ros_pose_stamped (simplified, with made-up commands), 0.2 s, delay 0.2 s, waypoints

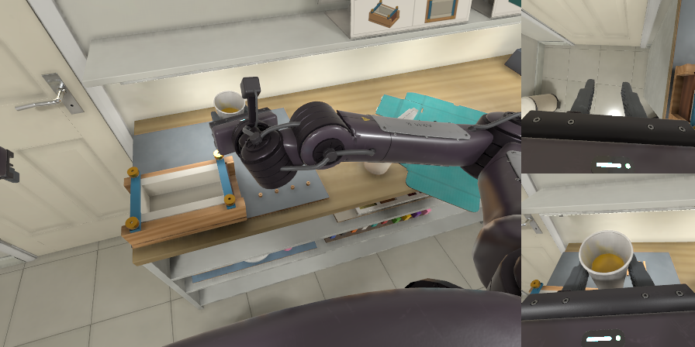R 536 -72 302, 93 11 -35, 12 -99 0, 53. L 532 387 257, 43 25 -87, 2 -96 -26, 39. Base. Head -16 54. Camera 126 -19 654, 56 -16 -81, -28 -96 0
right_pose: {position: {x: 0.5360, y: -0.0722, z: 0.3017}, orientation: {x: -0.819, y: -0.047, z: -0.571, w: 0.035}}
right_gripper: {position: 0.0528}
left_pose: {position: {x: 0.5318, y: 0.3866, z: 0.2574}, orientation: {x: -0.967, y: 0.018, z: -0.218, w: 0.131}}
left_gripper: {position: 0.0390}
base: {forward: 0.0000, left: 0.0000, turn_left: 0.000}
head: {pan: -0.280, tilt: 0.939}

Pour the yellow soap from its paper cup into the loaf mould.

right_pose: {position: {x: 0.5288, y: -0.0041, z: 0.2609}, orientation: {x: -0.819, y: -0.075, z: -0.566, w: 0.056}}
right_gripper: {position: 0.0518}
left_pose: {position: {x: 0.5317, y: 0.3865, z: 0.2574}, orientation: {x: -0.967, y: 0.021, z: -0.218, w: 0.131}}
base: {forward: -0.0001, left: 0.0003, turn_left: 0.000}
